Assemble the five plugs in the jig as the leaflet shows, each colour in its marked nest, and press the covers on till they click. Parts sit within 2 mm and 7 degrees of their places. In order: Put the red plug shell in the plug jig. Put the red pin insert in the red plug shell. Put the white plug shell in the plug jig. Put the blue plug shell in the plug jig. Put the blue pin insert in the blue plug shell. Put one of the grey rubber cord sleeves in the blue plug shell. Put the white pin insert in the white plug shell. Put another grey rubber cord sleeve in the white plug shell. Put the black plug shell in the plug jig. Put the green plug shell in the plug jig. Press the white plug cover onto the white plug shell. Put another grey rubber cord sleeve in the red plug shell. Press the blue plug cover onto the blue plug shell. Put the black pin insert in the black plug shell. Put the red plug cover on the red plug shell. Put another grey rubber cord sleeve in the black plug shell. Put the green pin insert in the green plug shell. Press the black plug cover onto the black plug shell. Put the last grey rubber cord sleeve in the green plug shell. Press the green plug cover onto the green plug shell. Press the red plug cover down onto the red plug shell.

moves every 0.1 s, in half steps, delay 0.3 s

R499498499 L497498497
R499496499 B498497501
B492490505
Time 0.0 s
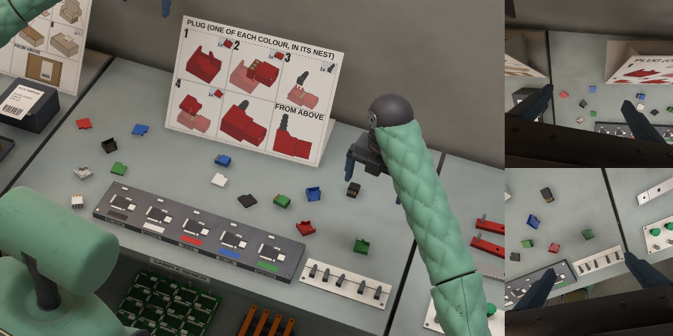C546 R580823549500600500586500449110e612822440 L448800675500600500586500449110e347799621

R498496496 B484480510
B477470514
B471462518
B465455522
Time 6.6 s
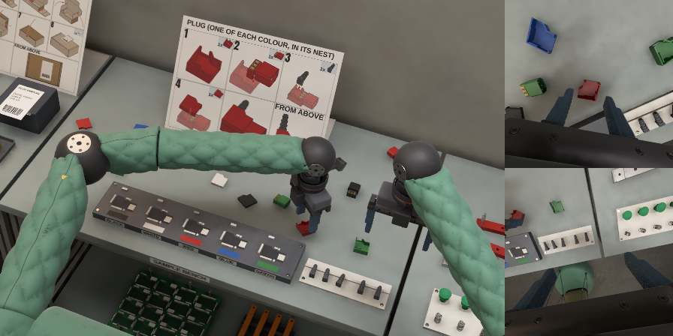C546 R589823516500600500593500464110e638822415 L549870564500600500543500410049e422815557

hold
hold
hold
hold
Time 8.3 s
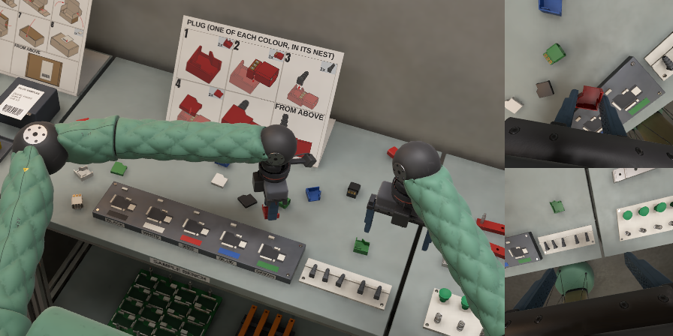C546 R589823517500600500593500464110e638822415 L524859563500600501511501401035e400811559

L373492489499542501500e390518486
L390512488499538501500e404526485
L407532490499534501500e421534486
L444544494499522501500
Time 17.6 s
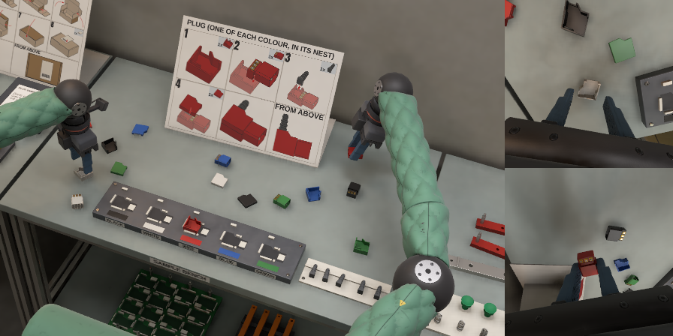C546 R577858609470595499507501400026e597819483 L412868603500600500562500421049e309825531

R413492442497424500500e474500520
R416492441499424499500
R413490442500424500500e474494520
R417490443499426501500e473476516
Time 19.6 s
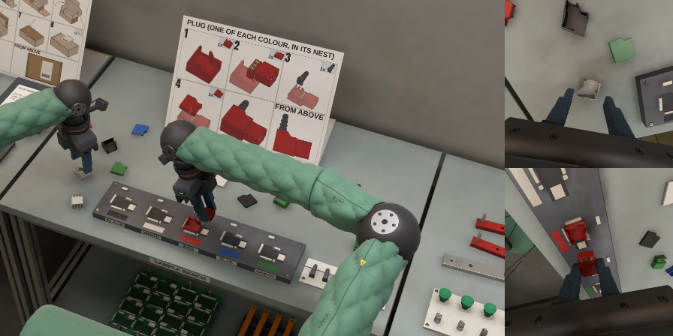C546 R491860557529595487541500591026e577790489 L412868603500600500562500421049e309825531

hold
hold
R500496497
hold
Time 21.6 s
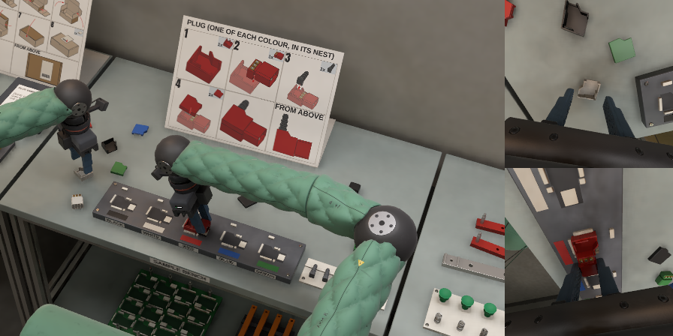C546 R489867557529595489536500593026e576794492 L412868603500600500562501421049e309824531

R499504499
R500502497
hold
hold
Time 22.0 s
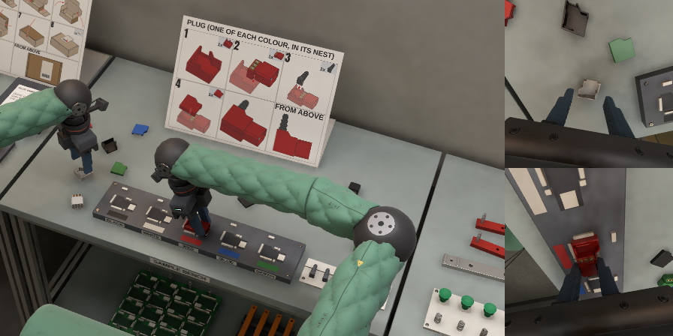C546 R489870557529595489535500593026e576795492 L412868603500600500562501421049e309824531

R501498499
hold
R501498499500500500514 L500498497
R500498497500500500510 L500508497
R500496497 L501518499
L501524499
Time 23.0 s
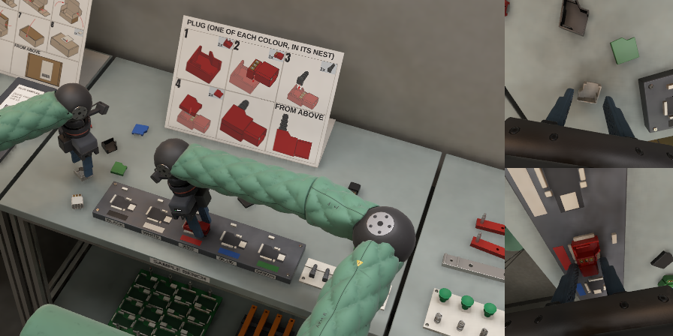C546 R489870557529595489535500593036e576795492 L412872603500600500562500421049e309826531

R503462497501502501500e493488499
R510436504502510504500e499478492
R528422511503520505500e510478485
R560434529505532510500e530494478 L503496497
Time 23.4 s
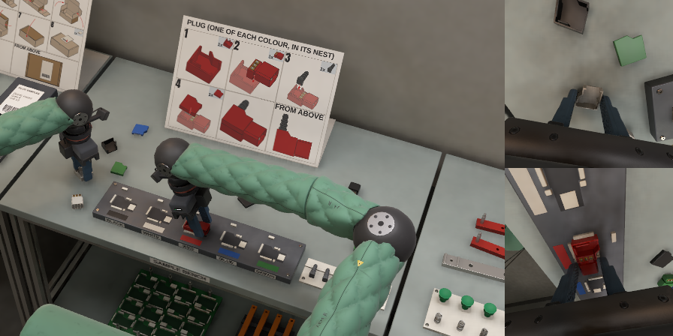C546 R489869557529595489535500593036e576795492 L412876603500600500562500421035e308827531

R589460544506538511500e544510475 L503496497
R607484552506542511500e548524476 L504484498
R610496554508544509513e545528479 L503468497500502500500
R607502554509542511500e540530482 L515452486500512500500
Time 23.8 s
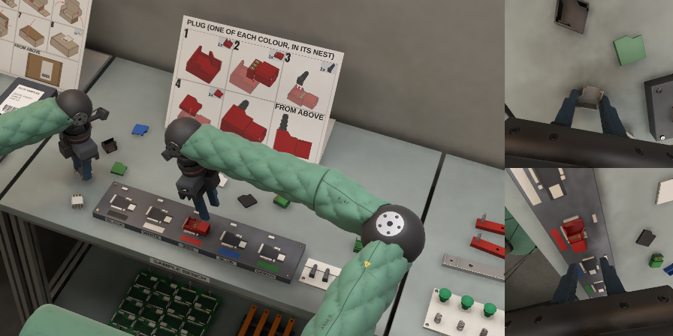C546 R495855560524596488548499588036e580789487 L412876603500600500562500421035e309827531

R608502556510542509500e536530484 L529440473500526500500
R610500554512542508500e530530487 L553440456500540500500
R611502558512544508500e525530490 L572442443500552500500e537478527
R611506558513542506500e521530494 L584454435500556500500e546478533
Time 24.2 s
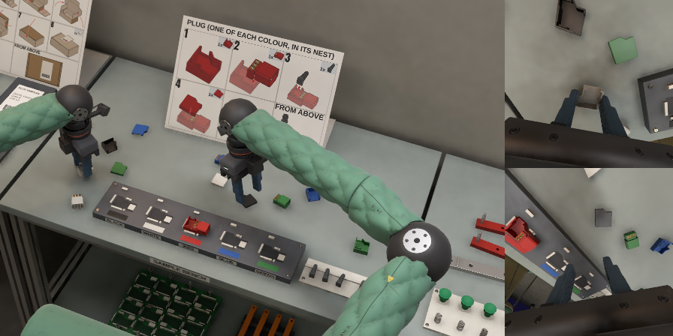C546 R517854571512598487573500569049e591793480 L413870602500600500559500419035e309826531

R604514555512540505500e515530498 L587466435500554500500e550484537
R592534547513540503500e514536502 L592478435499556499500e561490540
R567550536511534502500e509542505 L594490436497556500500e561494543
R541554520509524502500e505540510 L594502436500556500500e566500543
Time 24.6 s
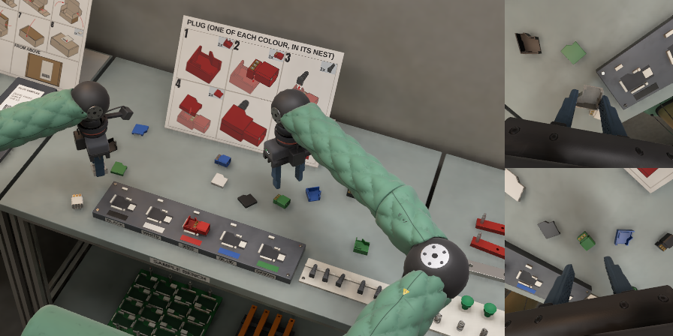C546 R540855583503600492590500544049e599797475 L426859592500600501529501404035e314821535

R517544507506514500500 L594512439500554500500e569502543
R503524500 L580522448500548500500
L565528456500540500500
L541532472499524499500
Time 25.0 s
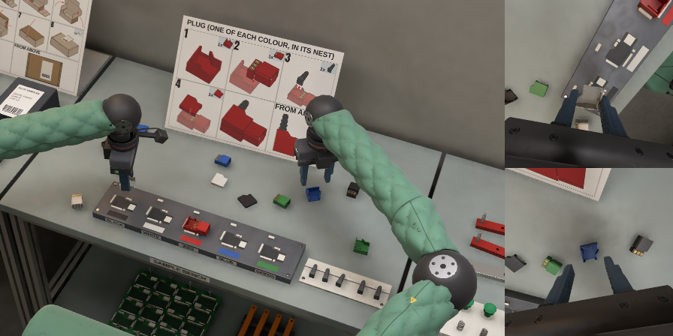C546 R556865591500600499598500520049e603803473 L446858578500600500488500401035e326818542

L524532482
L509522492501502499500
L503510497
L501502499
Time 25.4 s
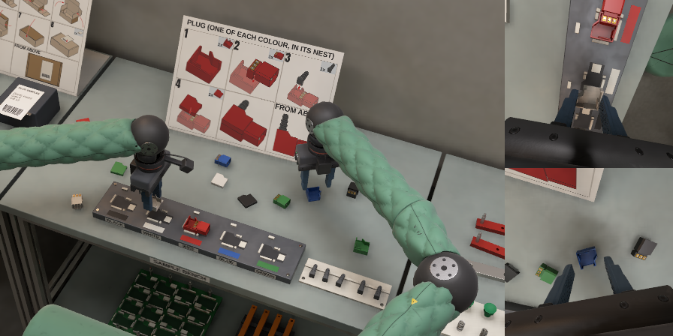C546 R556868591501600500598499518049e603804473 L459864570499600500461500408035e336820547

hold
hold
hold
L500500497
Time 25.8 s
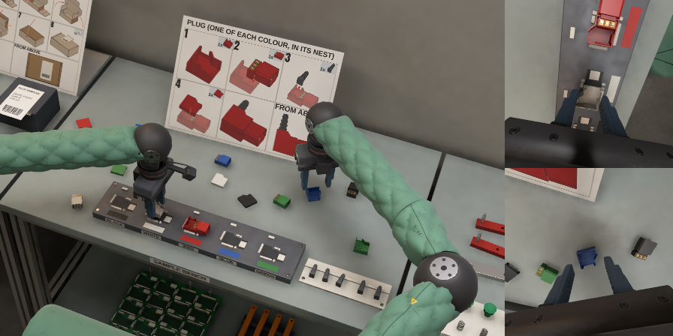C546 R556868591501600500598499518049e603804473 L460867569500600500460500408035e336822548

L499504499
L499506499
L500506497
L500506497
L500506497
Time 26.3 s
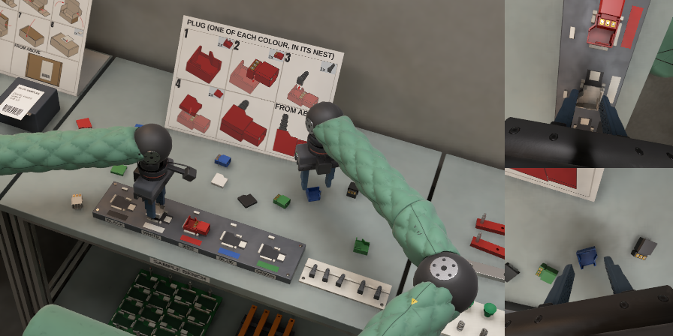C546 R556868591501600500598499518049e603804473 L460868569500600500460500408035e336822548

L500504497
L500506497
hold
hold
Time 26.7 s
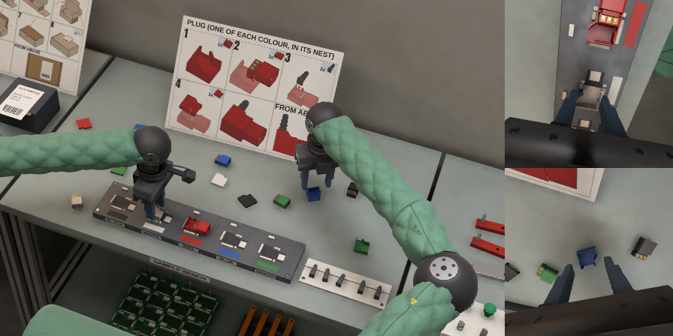C546 R556868591501600500598499518049e603804473 L460870569500600500460501408035e336823548

hold
R501512499 L500498497500500500514
R501528499 L500496497500500500510
R501534499
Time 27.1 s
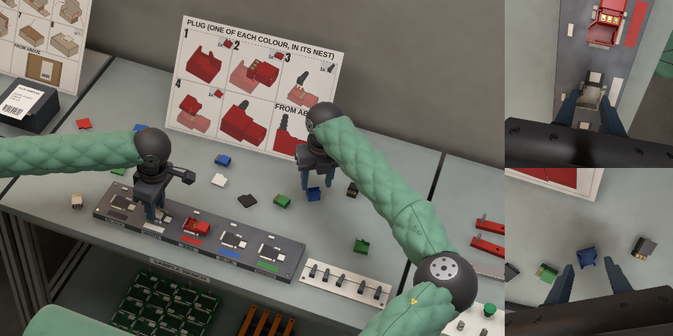C546 R556868591501600500598499518049e603804473 L460871569500600500460500408035e335824548

R501528499501500501474
R501516499
hold
hold
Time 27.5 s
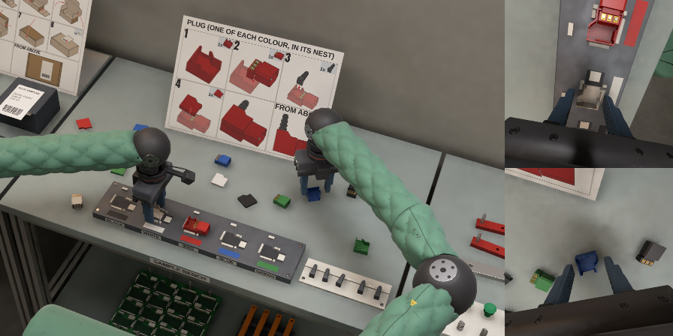C546 R556874592501600500598499518049e603807474 L460871569501600500460500408045e335824548

L501494499
L501482499
L503464500e514484505
L510442509
R501494496 L521428521
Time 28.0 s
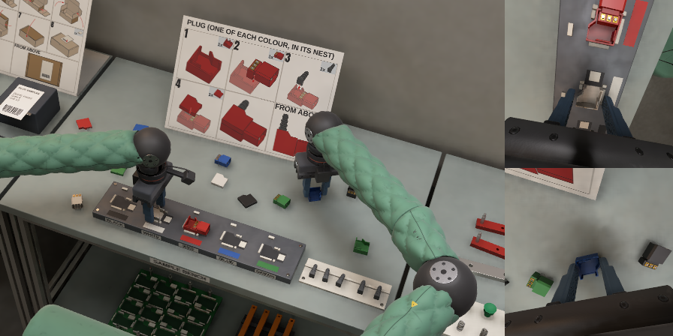C546 R556875592500600500598500518035e604808474 L460871569500600500460500408045e335824548

R501482496 L544440550500502500500
R498464496500496500500 L564468573500504500500e584488534
R487444488500486500500e488482508 L575492585e599492536
R469430472500474500500e490474502 L576498592501502501495
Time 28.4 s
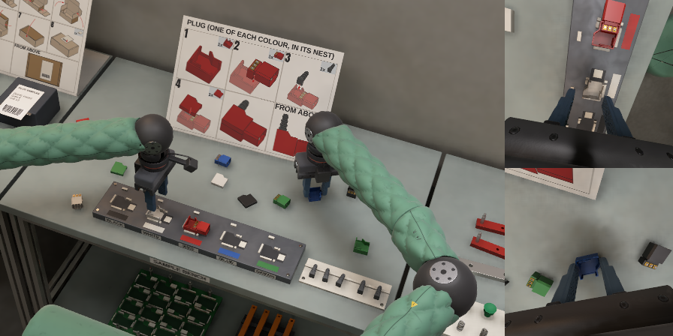C546 R556875592500600500598500518035e604808474 L461862571501600500460500408045e338819548

R442436448500464500500e497476495 L576502592501502501500
R421458430499458501500e500490497 L575502588
R407472424500454500500e500494497 L576504589501504499500
R404482421500452500500e497498503 L575510590
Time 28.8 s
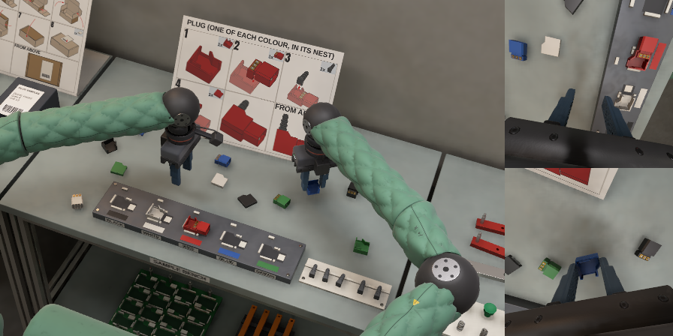C546 R553865589500600501596500528035e604803472 L477857589500600499458499409045e356815554

R404486421499452501500e495500506 L566526580503502500500
R404486421499454501500e491500510 L552542562503502500500
R403488420499454501500e487502515 L530548535
R403492422499454501500e484502518 L512540516
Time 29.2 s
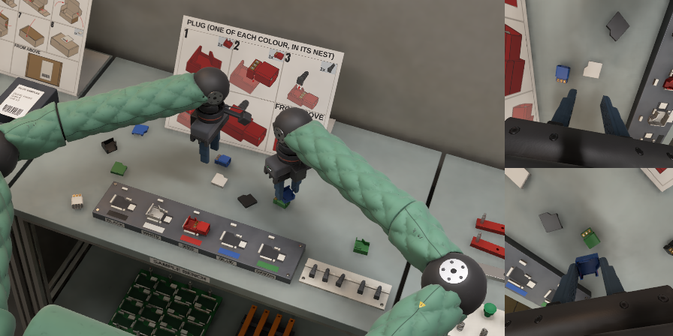C546 R535859575501600501582499557035e605799469 L493858607500600499456499410040e376816559

R415510433497458500500 L500522503503500500500
R431530445499462499500
R460542464500472500500
R484540485501484501500
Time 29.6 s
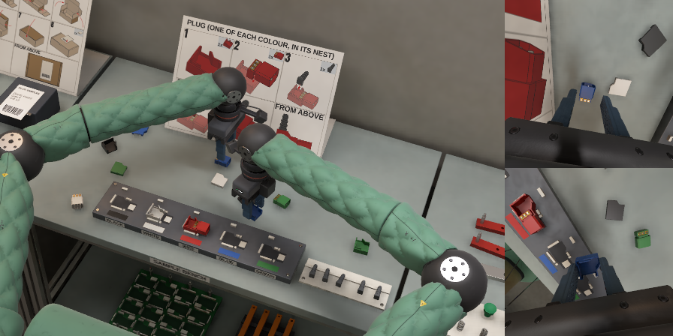C546 R515857559500600501559500581035e604797469 L500867616500600499455499411040e386820560

R497528495
R500516497
R500502497500500500500
hold
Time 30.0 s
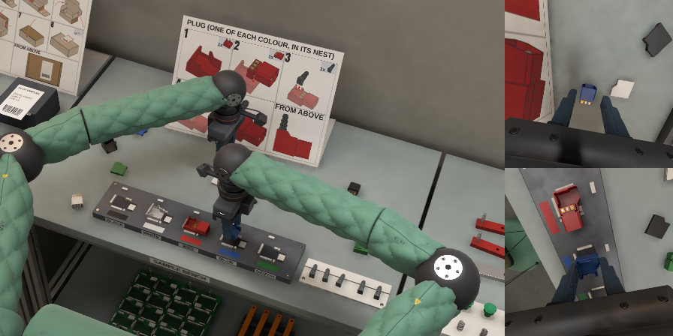C546 R505864552501600500542499591035e603800472 L500868616500600500455500411040e386820561

hold
hold
hold
hold
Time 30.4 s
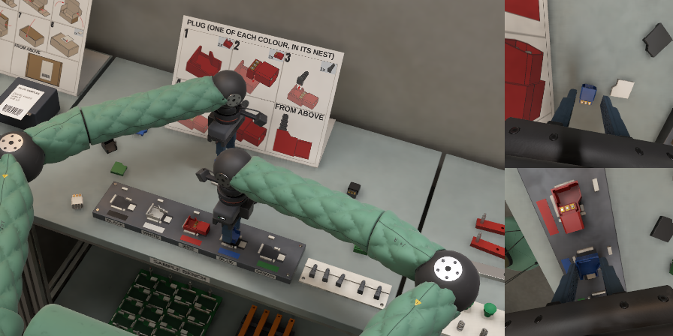C546 R505867552500600500540500592035e603802473 L500868616500600500455500411040e386820560

hold
R499498499
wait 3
R499498499500498500500
R497502497500496500500
R497506497500494500500e495510509
R497508497e495510509
R499506499e496510507
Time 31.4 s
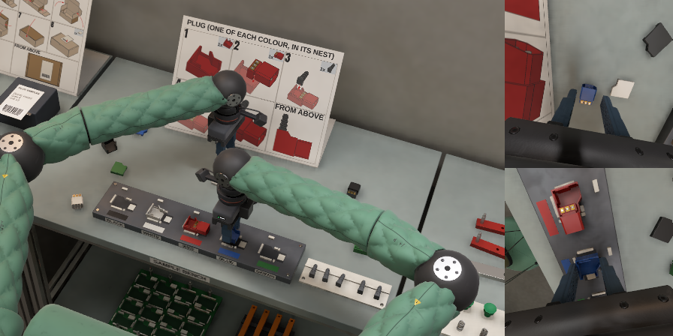C546 R505867552500600500540500592035e603802473 L500868616500600500455500411040e386820560

R500506497
R500504497
R500506497
hold
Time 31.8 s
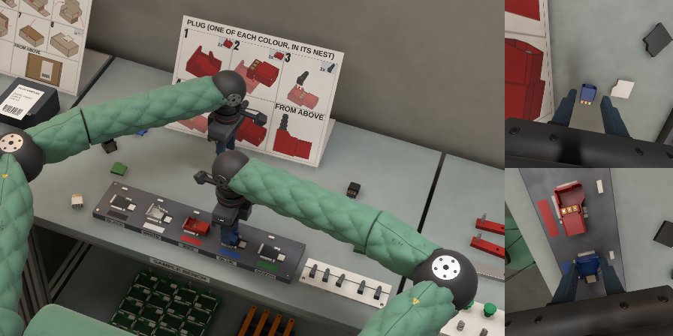C546 R504869552500600500537500593035e602802473 L500868616500600500455500411040e386820560

hold
hold
R500498497500500500514 L500506500
R500496497500500500509 L500518500
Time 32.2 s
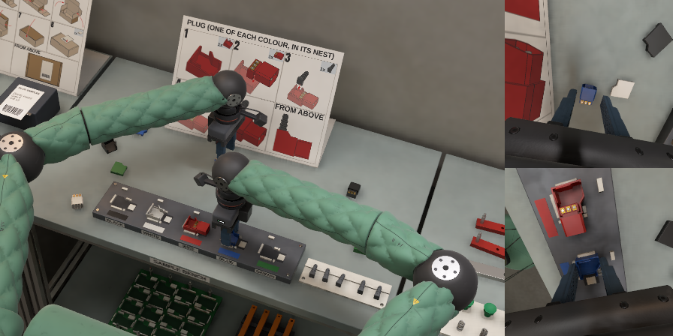C546 R504870552500600500537500593035e602803473 L500868616500600500455500411040e386820560

L500526500
L499526499
L499520499
R500494497 L500514497500500500474
R500482497 L500506497
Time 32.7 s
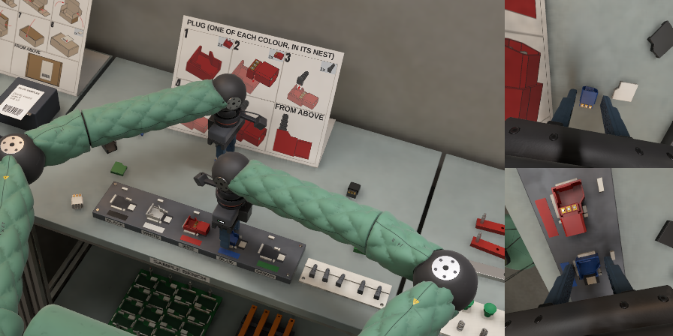C546 R504870552500600500537500593049e602803473 L500872616500600500455500411040e386822561

R500466497500502500500
R507442495500510500500
R519428490500522500500e507474483
R551430478500538500500e526470459
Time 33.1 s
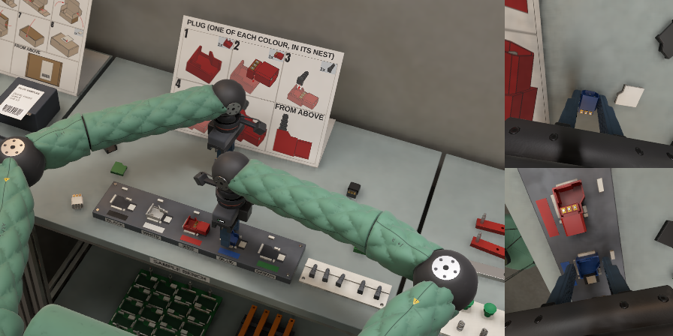C546 R504869552500600500537500593044e602802473 L500876617500600500455500411026e386824561

R582448468500552500500e547480438 L501496499
R605470460501558501500e560494423 L503480497
R609488458500558500477 L502462494
R612498455500558500500 L504436474500498500500
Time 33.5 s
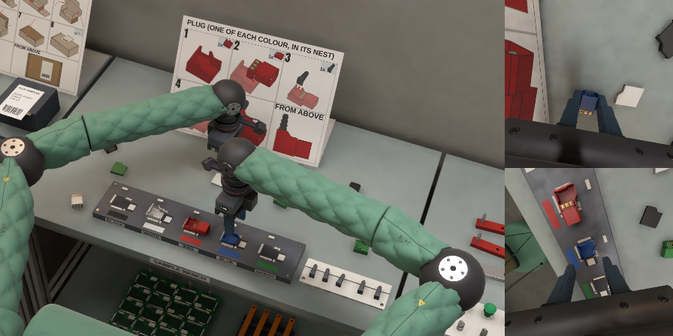C546 R509857550500600500551500586044e605796468 L500876617500600500455500411026e386824561

R611498456500560500500e556516419 L507422450500496500500e507470498
R608498457500558500500e549514420 L513434418e500472497
R607498458499558499500e545516422 L519458391500496500500e496484499
R608500459499558499500e542520422 L522474378e499494499
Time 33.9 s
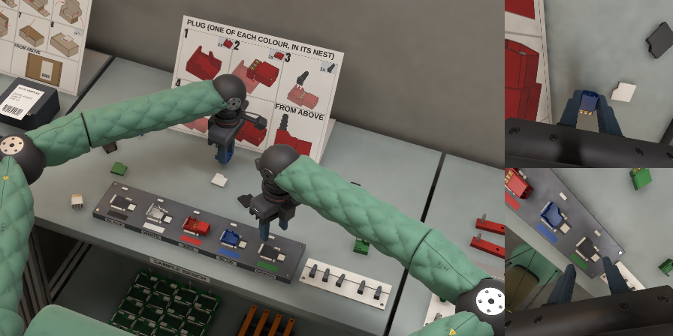C546 R531854541500600500582500557038e618795449 L501869615500600500456500410026e386822561

R609502458499558499500e539522420 L522480373499496501500e503494500
R607508458500558500500e536526423 L521484374497496500500e508496499
R600516460500556500500e530528430 L521482374497494500500e513494501
R580534467499550499500e524530449 L521484374e518494500
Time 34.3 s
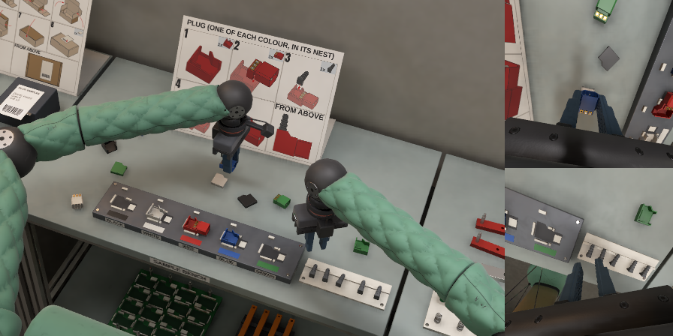C546 R554854532500600500598500518021e629797429 L504859594500600501458501409026e383815560

R558550477499544499500e518532468 L521490374499496499500e523496501
R532550488500530500500e509526490 L518510386499496499500e526506504
R512540495500516500500 L517532403497496500500e527516505
R501520499 L509544439
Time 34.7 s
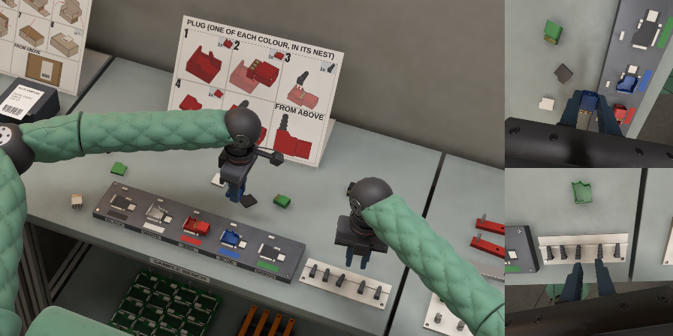C546 R575858523499600500598501478021e635802412 L508856568500600501461500408026e383812559

L503542473500498500500
R496496499501500499500 L498530493
L498516496
hold
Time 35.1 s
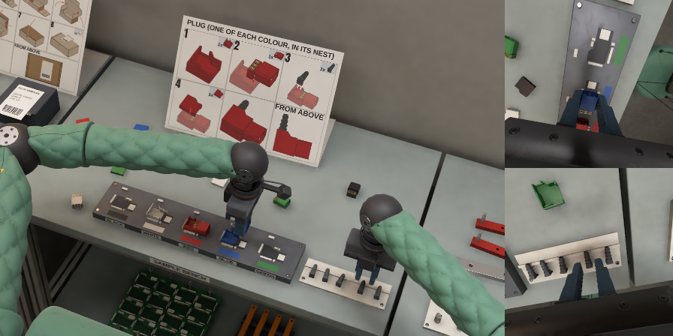C546 R580867522499600500593501464021e637806409 L512861549500600500463500407026e386813559

hold
hold
hold
hold
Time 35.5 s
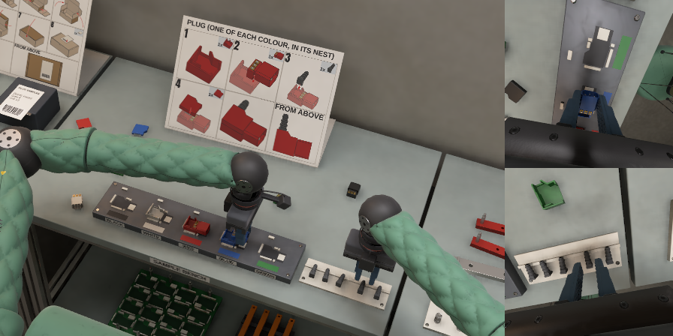C546 R580867522500600500593500464021e637806409 L512866548500600500464500407026e386816560

L496498499
R494496500 L494498500
L493498502
hold
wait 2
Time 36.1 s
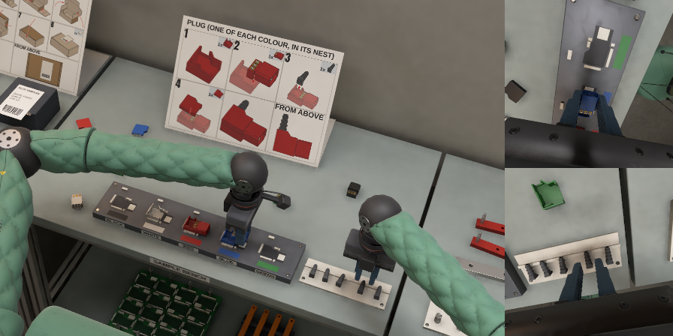C546 R579867522500600500593500464021e637806409 L512866548500600500464500407026e386816560

L498498496
L498502496
L500506497
L499506499
L499508499
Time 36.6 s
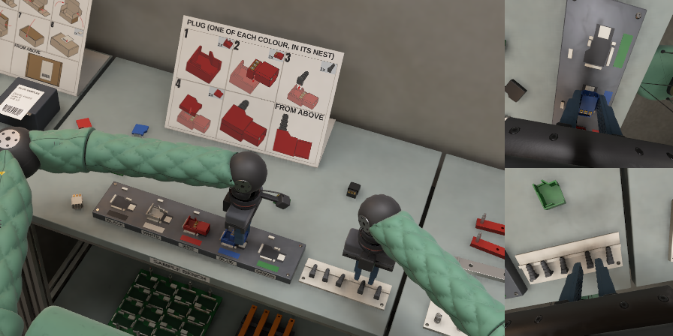C546 R579867522500600500593500464021e637806409 L511866548500600500464500407026e386816560

L499508499
L497508497
L496506499
L494506500
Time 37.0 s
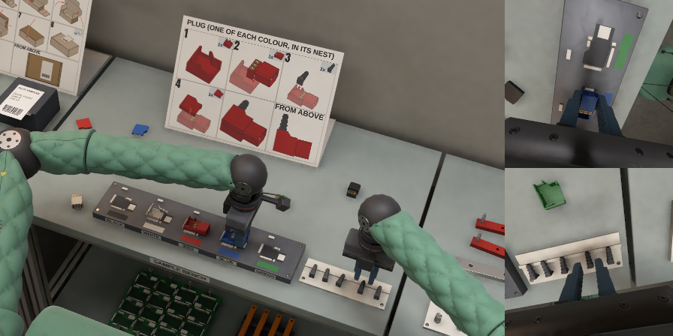C546 R579867522500600500593500464021e637806409 L511868548500600500464500407026e386817560

L496504499
hold
hold
R499512499 L499498499500500500515
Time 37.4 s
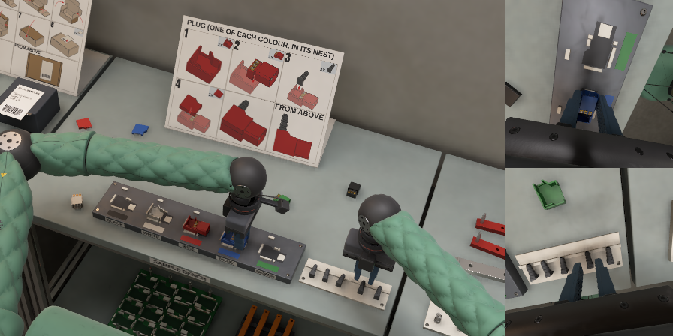C546 R579867522500600500593500464021e637806409 L511870548500600500464500407026e386818560

R497528500 L499498499500500500510
R497534500
R499528499500500500479
R499514499 L496496499
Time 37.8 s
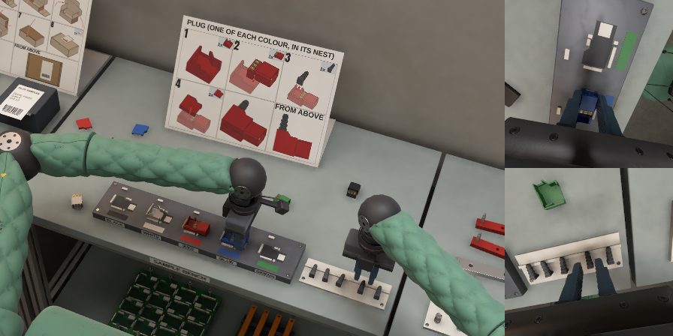C546 R579868522500600500593500464021e637807409 L511870548500600500464500407026e386818560

hold
hold
R497498497 L499494499
L499480499
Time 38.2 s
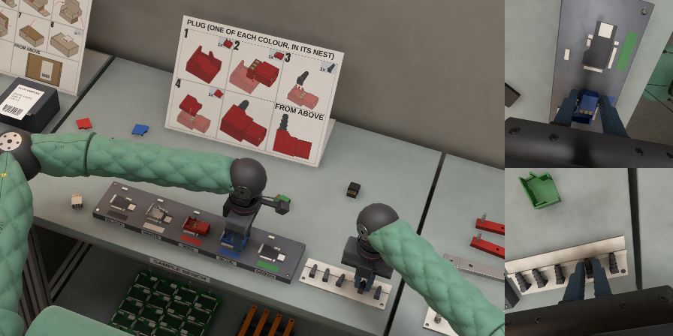C546 R579874522500600500593500464011e637809410 L511870548500600500464500407036e386819560

L496462499500502500500
L485438502500508500500e493476496
R499494499 L464422508500514500500e474472493
R499478499 L429432517500522500500e440482490
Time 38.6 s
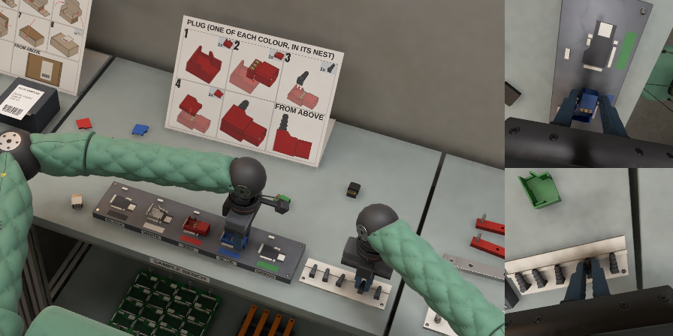C546 R579874522500600500593500464011e637809410 L511869548500600500464500407036e386818560

R493460502 L400456526500530500500e413502487
R475434510e487472526 L381478531499532499500e395516482
R453420520e479460545 L376492535499534499504e391522478
R424432534e469458571 L377500533500532500500e395526474
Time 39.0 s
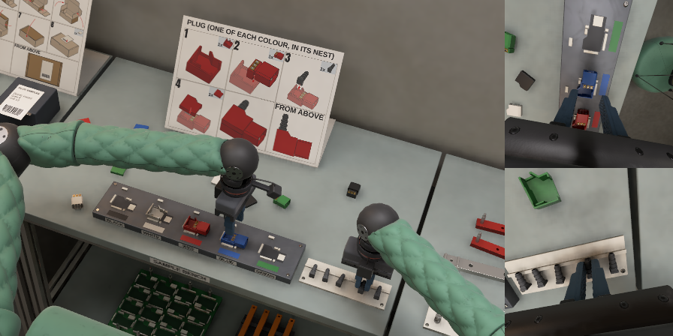C546 R579873522500600500593501464011e637809410 L504856550500600501455500411036e378812558

R404456546e459462595 L381502531501532501500e400526471
R390474552e453468608 L381502531499532501500e403526465
R383482554e446472612 L379502532499534501500e401526461
R384488552e442476611 L379502532500532500500e405526453
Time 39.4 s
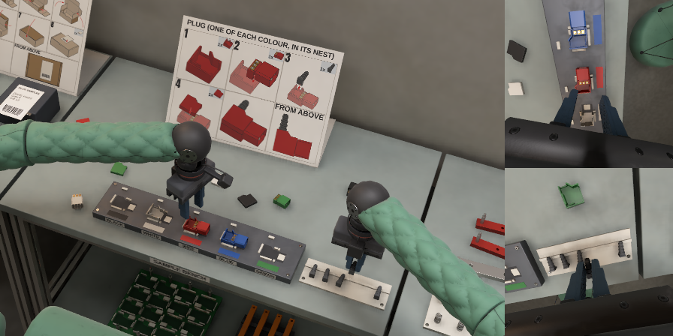C546 R570860526500600500593500464011e634801417 L479854557501600500435501424036e354815554

R383486554e435476610 L379500532501532501500e406524452
R383486554e429480608 L380500530500532500500e413524450
R384486552e426484605 L383502530500532500500e419524447
R387490552e421490601 L383508530500532500500e423524445
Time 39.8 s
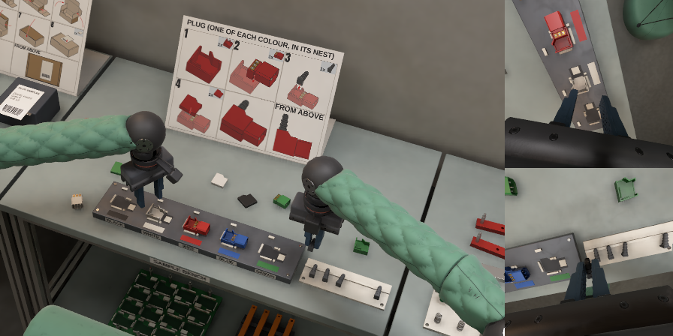C546 R550856537500600500593500464011e624794438 L458855564500600500420500439036e331820545

R387496552e418494599 L386514530501532501500e429524445
R401520546e426508590 L402532526501530501500e443528452
R419540538e437520578 L423548520501526501500e455528463
R455550521e462528552 L455550511499518501500
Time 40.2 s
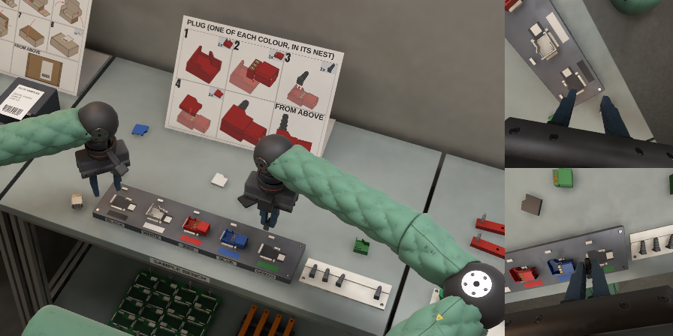C546 R523853551500600500593500464011e609788459 L429856572501600500407501462040e311824533

R483546507e482530532 L482542503500510500500
R499530499 L499522499501504501500
R503514497
hold
